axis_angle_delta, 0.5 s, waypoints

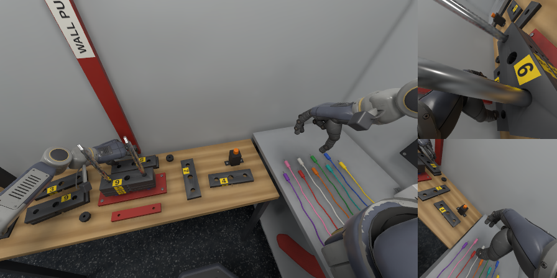R 372 -366 1053, 0 0 -100, 97 26 0, 64, tips 15 8 124, 24 86 125, 6 86 126, -10 40 66, -21 39 59. L 604 221 825, 44 -9 -90, -25 94 -21, 68, tips 15 -5 124, 24 -88 126, 6 -88 125, -9 -40 66, -22 -39 60. Base. Head -12 48. Camera 110 -17 1417, 66 -14 -74, -22 -98 0

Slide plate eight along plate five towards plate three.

right position: 0.0 0.0 0.0; gripper: 6.3; thumb: 0.0 0.0 0.0; index: 0.0 0.0 0.0; middle: 0.0 0.0 0.0; ring: 0.0 0.0 -0.1; little: 0.0 0.0 0.0
left position: 0.0 0.6 -2.5; rotation: 0.38 -0.29 0.88 0.1; thumb: 0.0 0.0 0.0; index: 0.0 0.0 0.0; middle: 0.0 0.0 0.0; ring: 0.0 0.0 0.0; little: 0.0 0.0 -0.1
base: 0.0 0.0 0.0
